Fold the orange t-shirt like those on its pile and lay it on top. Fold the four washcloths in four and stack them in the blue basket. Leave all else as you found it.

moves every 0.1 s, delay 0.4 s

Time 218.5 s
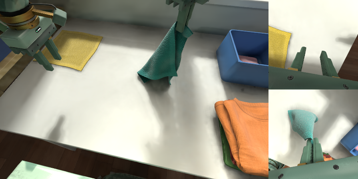C558 R534555337508599507578489561003e580500281 L439576321500600500480500402036e377520283 E512557

R499472495499516501500
R499474495500516501500
R499476494500515500500
R500477495500514500500
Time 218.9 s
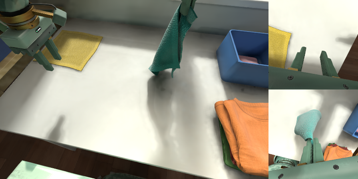C558 R533541334509600504592490539003e576493278 L439576321500600500480500402036e377520283 E512557

R499479496500513501500
R499481496500512501500
R500483496500510500500
R500485497500509500500
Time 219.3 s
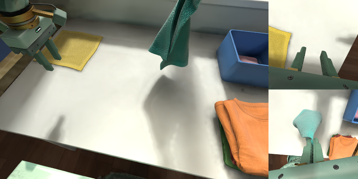C558 R532531332508600502598492517003e572488276 L439576321500600500480500402036e377520283 E512557

R500491498
hold
hold
hold
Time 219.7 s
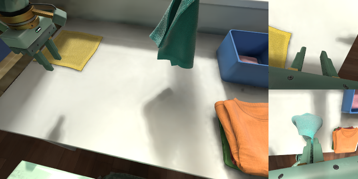C558 R532523331507600500600493501003e569485273 L439576321500600500480500402036e377520283 E512557

hold
hold
R501500500500501500500
hold
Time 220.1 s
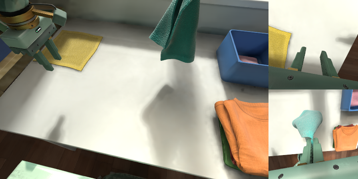C558 R532522331507600500600493498003e568484273 L439576321500600500480500402036e377520283 E512557

hold
hold
hold
hold
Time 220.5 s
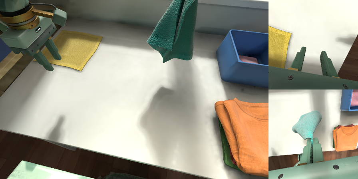C558 R532522331507600500600493497003e568484273 L439576321500600500480500402036e377520283 E512557

hold
hold
hold
hold
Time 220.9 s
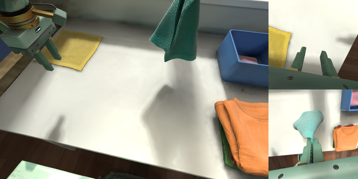C558 R532522331507600500600493497003e568484273 L439576321500600500480500402036e377520283 E512557

hold
hold
hold
hold
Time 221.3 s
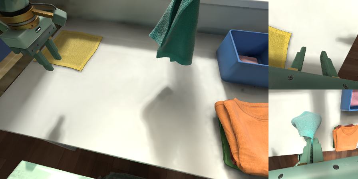C558 R532522331507600500600493497003e568484273 L439576321500600500480500402036e377520283 E512557

hold
hold
hold
hold
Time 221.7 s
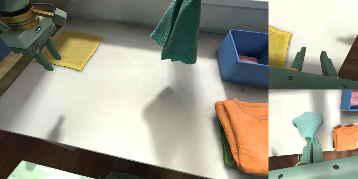C558 R532522331507600500600493497003e568484273 L439576321500600500480500402036e377520283 E512557

hold
hold
hold
hold
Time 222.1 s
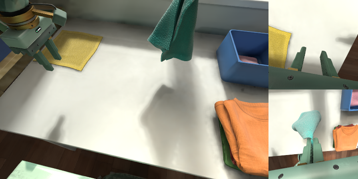C558 R532522331507600500600493497003e568484273 L439576321500600500480500402036e377520283 E512557

hold
hold
hold
hold
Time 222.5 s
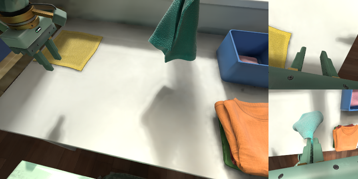C558 R532522331507600500600493497003e568484273 L439576321500600500480500402036e377520283 E512557

hold
hold
hold
hold
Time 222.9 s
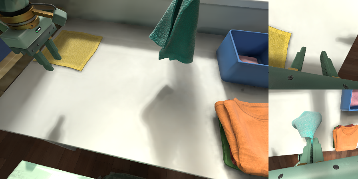C558 R532522331507600500600493497003e568484273 L439576321500600500480500402036e377520283 E512557

hold
hold
hold
hold
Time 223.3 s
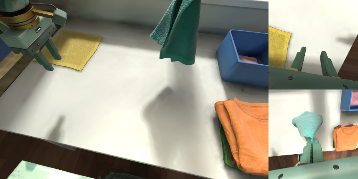C558 R532522331507600500600493497003e568484273 L439576321500600500480500402036e377520283 E512557

hold
hold
hold
hold
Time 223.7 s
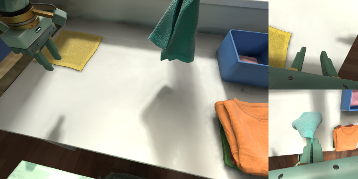C558 R532522331507600500600493497003e568484273 L439576321500600500480500402036e377520283 E512557

hold
hold
hold
hold
